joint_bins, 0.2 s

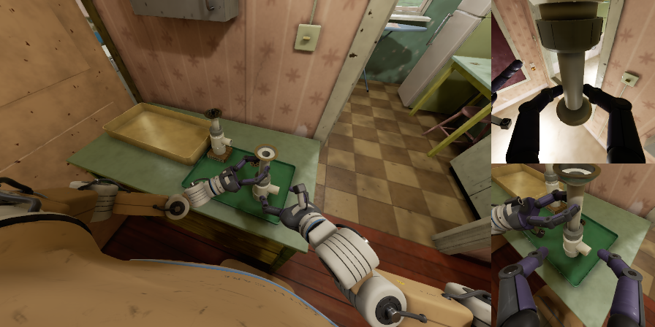R joints 38 19 -89 130 38 -75 111, 345 25 195, 64 53 -56, 64 -77 0, 79, tips 0 -48 146, 0 47 146. L joints 24 41 -78 95 37 25 -45, 425 98 213, 62 -73 28, 76 65 -1, 26, tips 0 21 145, 0 -21 146. Torso joints 560. Base. Head 21 50. Camera 89 29 625, 60 23 -77, 36 -93 0

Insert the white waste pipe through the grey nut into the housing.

128 128 128 128 128 128 128 159 128 128 128 128 128 128 125 123 129 117 130 136 129 22 128 128 128 128 128 128 128 128 128 128 128 128
